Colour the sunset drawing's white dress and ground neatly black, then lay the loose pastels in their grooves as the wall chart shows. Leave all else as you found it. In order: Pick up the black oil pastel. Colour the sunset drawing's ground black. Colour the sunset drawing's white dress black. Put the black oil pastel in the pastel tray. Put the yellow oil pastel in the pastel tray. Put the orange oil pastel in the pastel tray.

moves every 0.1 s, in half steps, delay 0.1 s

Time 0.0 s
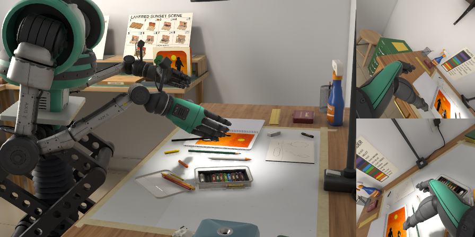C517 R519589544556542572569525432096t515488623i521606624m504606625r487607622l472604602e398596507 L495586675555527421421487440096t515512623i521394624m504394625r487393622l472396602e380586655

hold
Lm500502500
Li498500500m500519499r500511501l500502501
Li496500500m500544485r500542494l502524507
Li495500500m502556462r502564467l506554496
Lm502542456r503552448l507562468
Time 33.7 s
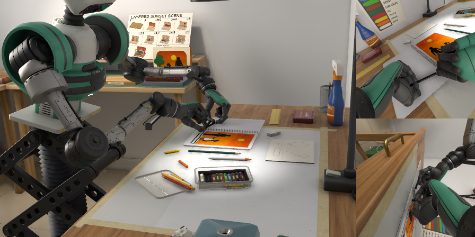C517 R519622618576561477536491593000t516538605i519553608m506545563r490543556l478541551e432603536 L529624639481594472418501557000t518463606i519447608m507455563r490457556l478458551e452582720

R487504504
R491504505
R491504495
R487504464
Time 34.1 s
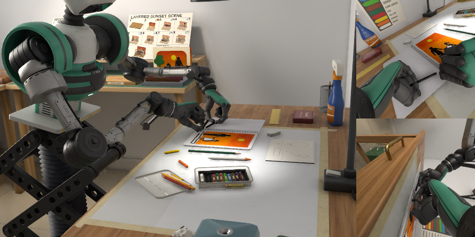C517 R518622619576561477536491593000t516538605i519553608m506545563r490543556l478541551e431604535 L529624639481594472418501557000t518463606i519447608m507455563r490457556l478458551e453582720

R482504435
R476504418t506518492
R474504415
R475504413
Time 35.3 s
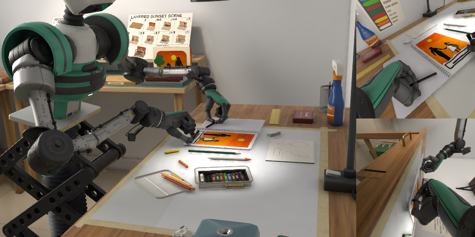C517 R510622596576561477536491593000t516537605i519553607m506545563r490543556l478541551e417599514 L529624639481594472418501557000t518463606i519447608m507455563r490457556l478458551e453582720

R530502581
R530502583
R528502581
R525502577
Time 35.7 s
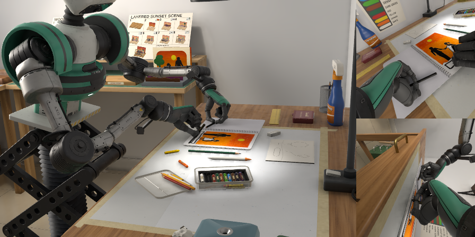C517 R516622611575561477536491593000t516537605i519553607m506545563r490543556l478541551e427604530 L529624639481594472418501557000t518463606i519447608m507455563r490457556l478458551e453582720

R521502560 Lt503485492i504515489
R516502529
R507502493
R492502458
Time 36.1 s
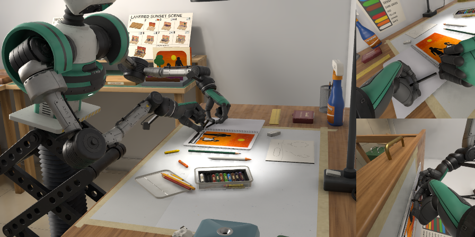C517 R518622617576561477536491593000t516537605i519553607m506545563r490543556l478541551e430605536 L529624639481594472418501557000t518463606i519447608m507455563r490457556l478458551e453582720

R482504435
R475504421
R474504415
R475504413
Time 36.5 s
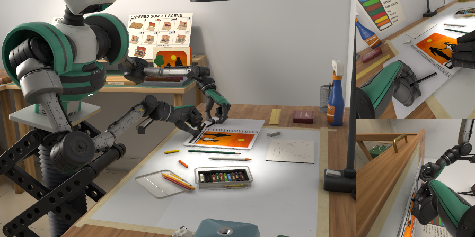C517 R513622604576561477536491593000t516538605i519553608m506545563r490543556l478541551e422603523 L529624639481594472418501557000t518463606i519447608m507455563r490457556l478458551e452582720

R474504415
R477504424
R483504441t507518492
R491504466
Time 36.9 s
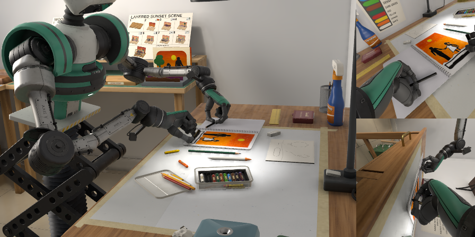C517 R508622589576561477536491593000t516538605i519553608m506545563r490543556l478541551e413597511 L529624639481594472418501557000t518463606i519447608m507455563r490457556l478458551e452582720

hold
hold
hold
R503506496
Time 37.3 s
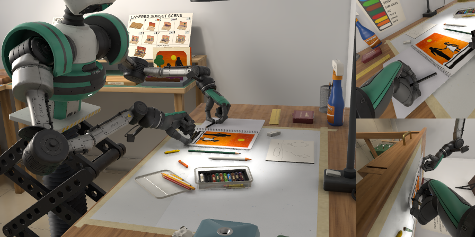C517 R508622587576561477536491593000t519537606i519553607m506545563r490543556l478541551e413597510 L529624639481594472418501557000t518463606i519447608m507455563r490457556l478458551e453582720

R507504495
R511504506
R517504535
R521504562
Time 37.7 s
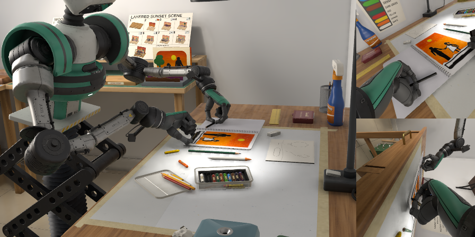C517 R510621592576561477536491593000t520537606i519552607m506545563r490543556l478541551e415598512 L529624639481594472418501557000t518463606i519447608m507455563r490457556l478458551e453582720

R525504579
R528502583
R530502585
R528502583
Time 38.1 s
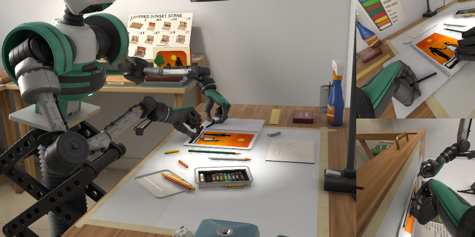C517 R516621609575561477536491593000t520537606i519552607m506545563r490543556l478541551e425604527 L529624639481594472418501557000t518463606i519447608m507455563r490457556l478458551e453582720

R525502577
R521502560
R516504529t502519491
R507502493
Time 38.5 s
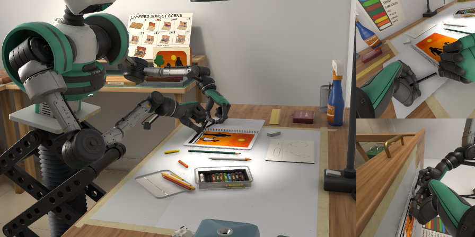C517 R520621619576561477536491593000t520537606i519553607m506545563r490543556l478541551e431605538 L529624639481594472418501557000t518463606i519447608m507455563r490457556l478458551e453582720

R492502458
R480504434
R475504421
R474504415
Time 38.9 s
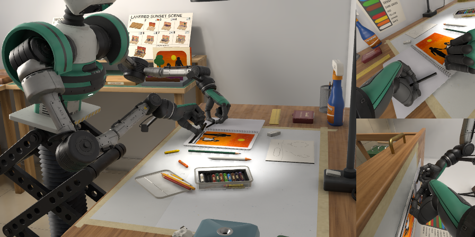C517 R515621605576561477536491593000t520537606i519553607m506545563r490543556l478541551e425604528 L529624639481594472418501557000t518463606i519447608m507455563r490457556l478458551e452582720

R475504413
R474504415
R475504421
R483504439
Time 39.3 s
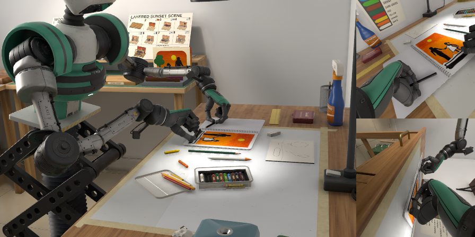C517 R510621591576561477536491593000t520537606i519553607m506545563r490543556l478541551e415599513 L529624639481594472418501557000t518463606i519447608m507455563r490457556l478458551e452582720

R495504465
R506504499
R515504535t501518491
R521504564
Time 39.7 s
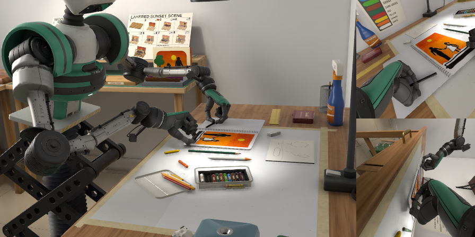C517 R511621591576561477536491593000t520537606i519553607m506545563r490543556l478541551e415599513 L529624639481594472418501557000t518463606i519447608m507455563r490457556l478458551e453582720

R527504579
R530502583
R530502585
R528502583
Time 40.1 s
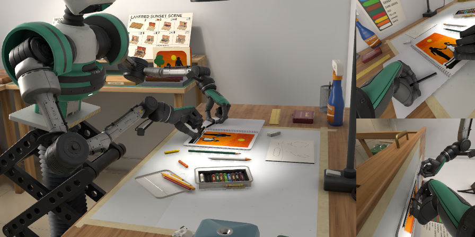C517 R517621606576561477536491593000t519537606i519553607m506545563r490543556l478541551e424604527 L529624639481594472418501557000t518463606i519447608m507455563r490457556l478458551e453582720

R525502579
R521502562
R516502529
R507502493
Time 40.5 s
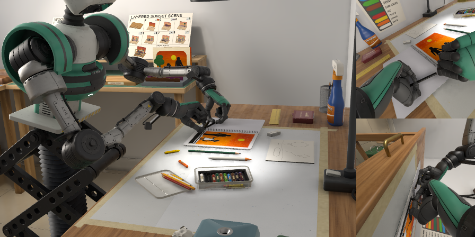C517 R521621618576561476536491593000t519537606i519553607m506545563r490543556l478541551e430606538 L529624639481594472418501557000t518463606i519447608m507455563r490457556l478458551e453582720

R492502460
R480504434
R475504421
R474504415
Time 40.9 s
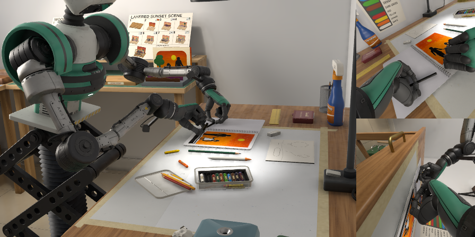C517 R517621607576561477536491593000t520537606i519553607m506545563r490543556l478541551e425605528 L529624639481594472418501557000t518463606i519447608m507455563r490457556l478458551e452582720

R475504413
R474504415
R477504422
R483504441
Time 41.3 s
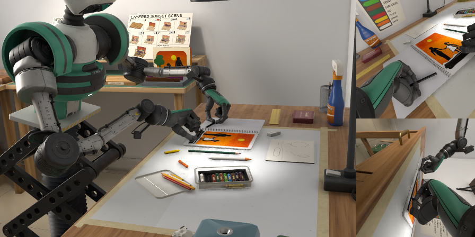C517 R511621590576561477536491593000t520537606i519553607m506545563r490543556l478541551e415600514 L529624639481594472418501557000t518463606i519447608m507455563r490457556l478458551e452582720

R491504468t500518491i506479479
R498504488
hold
hold
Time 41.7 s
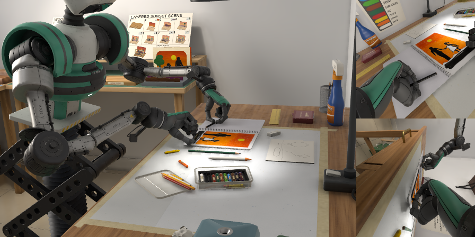C517 R510621587576561477536491593000t519537606i519553607m506545563r490543556l478541551e412598511 L529624639481594472418501557000t518463606i519447608m507455563r490457556l478458551e453582720

R503504496
R503504492
R508504501
R514504530
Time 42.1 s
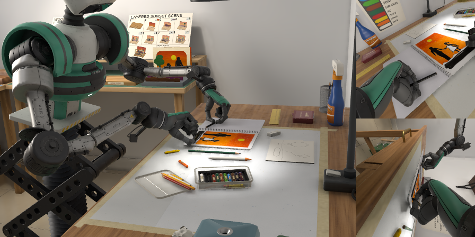C517 R511622586576561477536491593000t519537606i519553607m506545563r490543556l478541551e413598511 L529624639481594472418501557000t518463606i519447608m507455563r490457556l478458551e453582720

R521502562
R527502579
R530502583
R528502585
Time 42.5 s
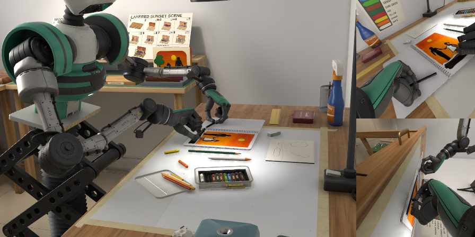C517 R516622601576561477536491593000t517537605i519553607m506545563r490543556l478541551e421603523 L529624639481594472418501557000t518463606i519447608m507455563r490457556l478458551e453582720

R526502583
R525502577
R522502558
R516502525
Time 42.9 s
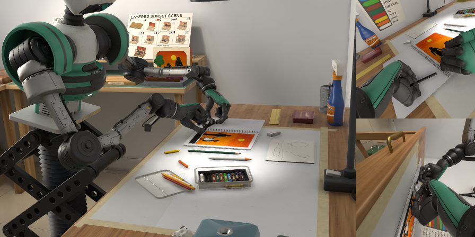C517 R521622617575561476536491593000t516537605i519553607m506545563r490543556l478541551e429606537 L529624639481594472418501557000t518463606i519447608m507455563r490457556l478458551e453582720

R512502502 Lt502485493i504515488
R511502496
R507502493
R497502481
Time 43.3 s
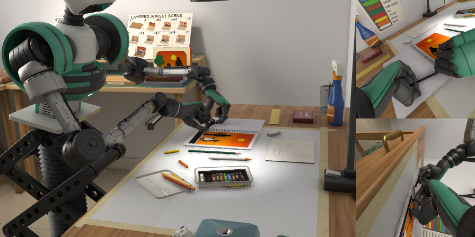C517 R522622617576561477536491593000t517537605i519553607m506545563r490543556l478541551e430606538 L529624639481594472418501557000t518463606i519447608m507455563r490457556l478458551e453582720

R487504468
R482504459
R485504453
R494504448
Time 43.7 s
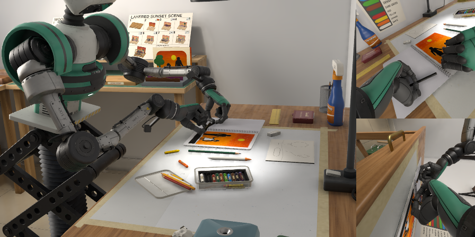C517 R519622609576561477536491593000t517537605i519553607m506545563r490543556l478541551e426605531 L529624639481594472418501557000t518463606i519447608m507455563r490457556l478458551e453582720

R495504451
R490504460
R485504463
R486504455
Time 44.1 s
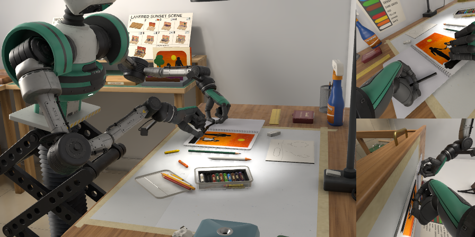C517 R516622600576561477536491593000t517537605i519553607m506545563r490543556l478541551e421604524 L529624639481594472418501557000t518463606i519447608m507455563r490457556l478458551e453582720

R488504448
R486504443
R482504443
R484504445
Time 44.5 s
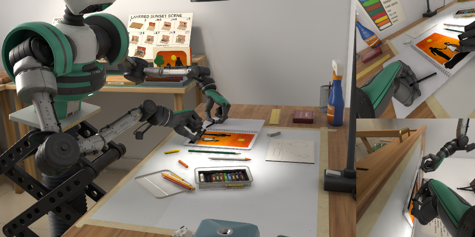C517 R513622591576561477536491593000t517537605i519553607m506545563r490543556l478541551e415600515 L529624639481594472418501557000t518463606i519447608m507455563r490457556l478458551e453582720

R488504458
R489504480
R486504498
R485504504
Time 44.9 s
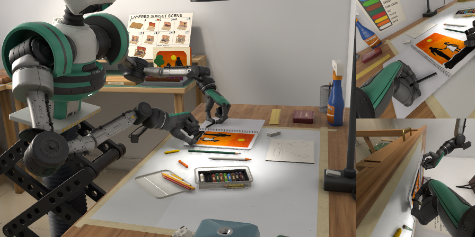C517 R511622586576561477536491593000t516537605i519553607m506545563r490543556l478541551e412598511 L529624639481594472418501557000t518463606i519447608m507455563r490457556l478458551e453582720

R485504504t504518493i506479478
R485504504
R485502504
R486504502
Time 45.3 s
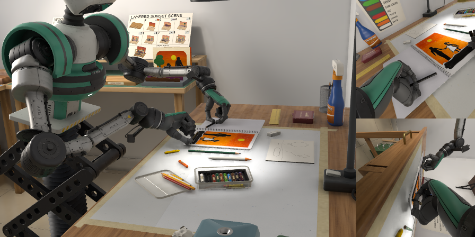C517 R508622587576561477536491593000t516537605i519553607m506545563r490543556l478541551e410599511 L529624639481594472418501557000t518463606i519447608m507455563r490457556l478458551e453582720

R491504507
R503502521
R514502539
R519502551
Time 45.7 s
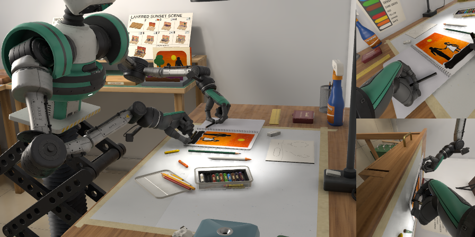C517 R508622591576561477536491593000t516537606i519553607m506545563r490543556l478541551e411601515 L529624639481594472418501557000t518463606i519447608m507455563r490457556l478458551e453582720

R518502555
R518502555
R520502554
R520502556
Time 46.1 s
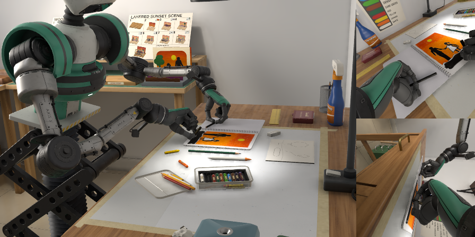C517 R512622603576561477536491593000t516537605i519553608m506545563r490543556l478541551e418605525 L529624639481594472418501557000t518463606i519447608m507455563r490457556l478458551e453582720

R520502556
R520502556
R518502553
R515502547t506518492
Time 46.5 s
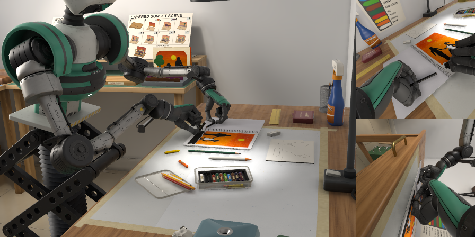C517 R516622615576561477536491593000t515537605i519553608m506545563r490543556l478541551e424608536 L529624639481594472418501557000t518463606i519447608m507455563r490457556l478458551e453582720

R513502534
R508502517
hold
hold
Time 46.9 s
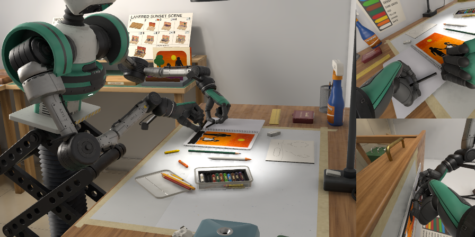C517 R517622619576561476536491593000t516537605i519553607m506545563r490543556l478541551e426608540 L529624639481594472418501557000t518463606i519447608m507455563r490457556l478458551e453582720

R502496500
R502490498
R501486494
R496490483
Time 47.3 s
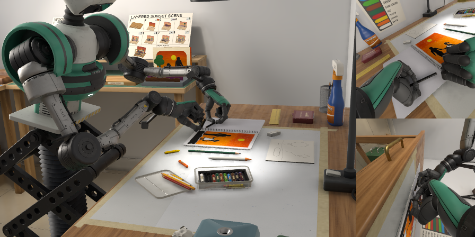C517 R517620618576561477536491593000t518537606i519553607m506545563r490543556l478541551e426608539 L529624639481594472418501557000t518463606i519447608m507455563r490457556l478458551e453582720

R488494458
R480498432
R473498413
R472500405
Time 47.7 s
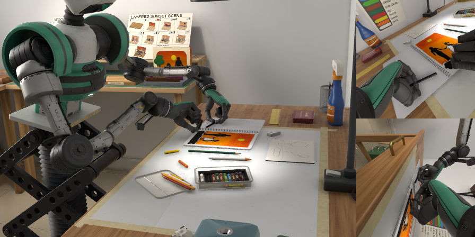C517 R513619606576561477536491593000t518537606i519553607m506545563r490543556l478541551e420606528 L529624639481594472418501557000t518463606i519447608m507455563r490457556l478458551e452582720

R473502409
R477502422
R486504447
R492508471
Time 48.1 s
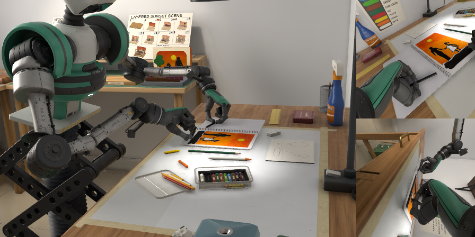C517 R508619589576561477536491593000t518537606i519553607m506545563r490543556l478541551e410601514 L529624639481594472418501557000t518463606i519447608m507455563r490457556l478458551e452582720

R498512490
R500514498
hold
hold
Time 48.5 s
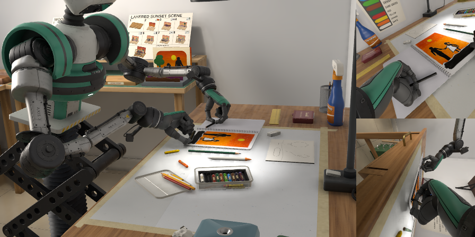C517 R507621588576561477536491593000t518537606i519553607m506545563r490543556l478541551e409600513 L529624639481594472418501557000t518463606i519447608m507455563r490457556l478458551e453582720

R502504500
R508504499
R517504496
R521502495
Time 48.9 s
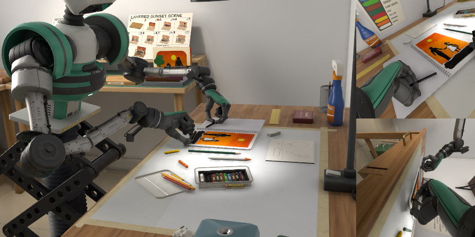C517 R508621588576561477536491593000t518537606i519553607m506545563r490543556l478541551e410600513 L529624639481594472418501557000t518463606i519447608m507455563r490457556l478458551e453582720

R519504495
R502504498
R488504502
R481504503
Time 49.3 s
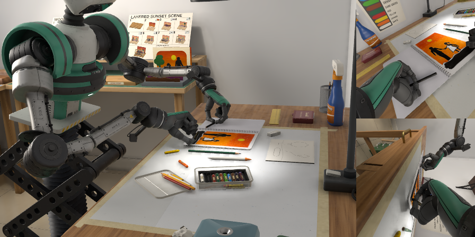C517 R509621587576561477536491593000t519537606i519553607m506545563r490543556l478541551e410600513 L529624639481594472418501557000t518463606i519447608m507455563r490457556l478458551e453582720

R483504504
R498506500
R515504496
R521504493
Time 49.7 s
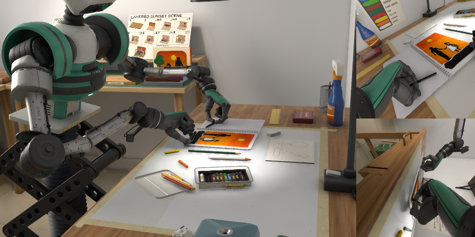C517 R509621587576561477536491593000t519537606i519553607m506545563r490543556l478541551e410600513 L529624639481594472418501557000t518463606i519447608m507455563r490457556l478458551e453582720

R524504491
R520504491
R517502494
R511504506
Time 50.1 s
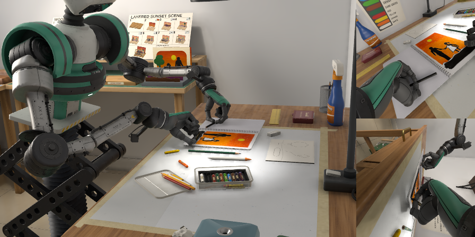C517 R512621586576561477536491593000t519537606i519553607m506545563r490543556l478541551e412599513 L529624639481594472418501557000t518463606i519447608m507455563r490457556l478458551e453582720

R508504517
R506504525
R508504526
R510504528
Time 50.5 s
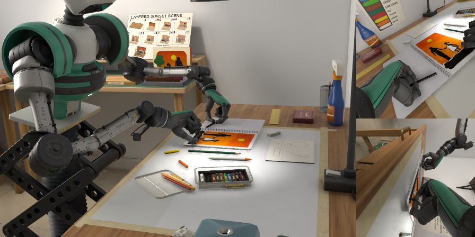C517 R513621590576561477536491593000t519537606i519553607m506545563r490543556l478541551e414601516 L529624639481594472418501557000t518463606i519447608m507455563r490457556l478458551e453582720

R510504528
R512504526
R513504524
R509504522
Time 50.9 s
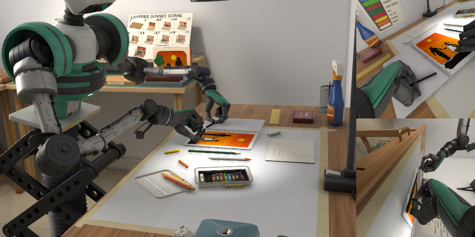C517 R516621596576561477536491593000t519537606i519553607m506545563r490543556l478541551e418603520 L529624639481594472418501557000t518463606i519447608m507455563r490457556l478458551e453582720

R503504519
R503504519t502519491
R505504521
R505504523
